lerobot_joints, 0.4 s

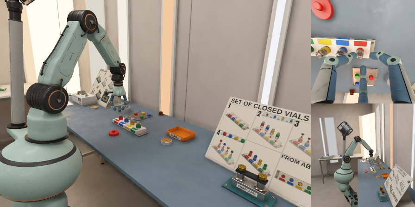R joints -14 22 110 -3 41 -41, 431 111 97, 0 0 -100, 55 84 0, 37, tips 0 -26 146, 23 14 147, -23 13 147. Torso joints 286. Base. Camera -341 -869 491, 72 63 -28, 66 -75 2
{"j1.pos": -14.2, "j2.pos": 21.5, "j3.pos": 110.4, "j4.pos": -2.7, "j5.pos": 41.2, "j6.pos": -40.7, "grip.pos": 26, "thumb_x.pos": 0.0, "thumb_y.pos": -26.1, "thumb_z.pos": 146.5, "index_x.pos": 23.3, "index_y.pos": 13.6, "index_z.pos": 146.5, "middle_x.pos": -22.7, "middle_y.pos": 13.4, "middle_z.pos": 146.5, "t1.pos": 286.2, "forward.pos": 0.0, "left.pos": 0.0, "turn_left.pos": 0.0}

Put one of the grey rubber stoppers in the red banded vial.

{"j1.pos": -25.1, "j2.pos": 22.0, "j3.pos": 107.6, "j4.pos": -4.5, "j5.pos": 44.3, "j6.pos": -33.6, "grip.pos": 26, "thumb_x.pos": 0.0, "thumb_y.pos": -26.5, "thumb_z.pos": 145.7, "index_x.pos": 23.1, "index_y.pos": 13.6, "index_z.pos": 146.6, "middle_x.pos": -22.8, "middle_y.pos": 14.1, "middle_z.pos": 146.0, "t1.pos": 286.1, "forward.pos": 0.0, "left.pos": 0.0, "turn_left.pos": 0.0}
